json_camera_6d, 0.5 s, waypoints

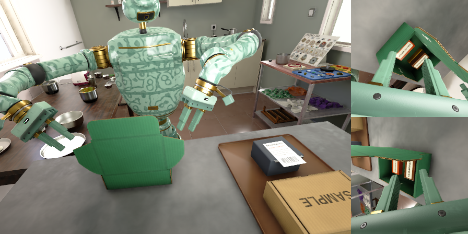R -334 74 531, 72 64 25, -67 74 4, 34. L 35 31 565, -39 88 26, -71 -11 -69, 44. Base. Camera 509, -7 -86 -50
{"right": {"position": [-0.334, 0.074, 0.531], "rotation": [0.156, 0.197, -0.968, -0.671, 0.740, 0.043], "gripper": 0.034}, "left": {"position": [0.035, 0.031, 0.565], "rotation": [0.585, 0.453, -0.673, -0.712, -0.112, -0.694], "gripper": 0.044}, "base": [0.000, 0.000, 0.000]}

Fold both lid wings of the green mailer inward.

{"right": {"position": [-0.335, 0.081, 0.517], "rotation": [0.599, -0.441, -0.669, -0.236, 0.700, -0.674], "gripper": 0.034}, "left": {"position": [0.053, 0.032, 0.546], "rotation": [0.030, 0.196, -0.980, -0.802, -0.580, -0.141], "gripper": 0.037}, "base": [0.000, 0.000, -0.001]}
